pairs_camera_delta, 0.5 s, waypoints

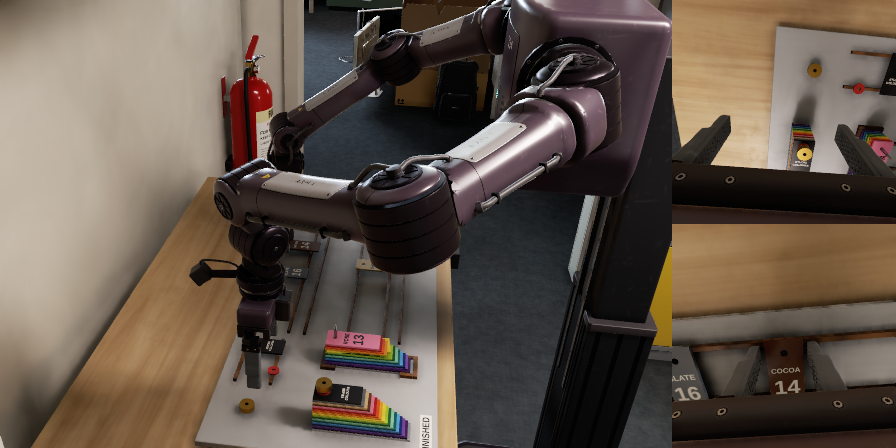R -117 41 1635, -3 86 50, 12 -49 86, 48. L -112 198 1042, -3 86 50, 12 -50 86, 110. Base. Camera 1632, 3 -86 -50

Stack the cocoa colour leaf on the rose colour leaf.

R: position x=+0 y=-3 z=-2 grip=-14 | L: position x=+0 y=+0 z=+0 | base forward=+0 left=+0 turn_left=+0.0
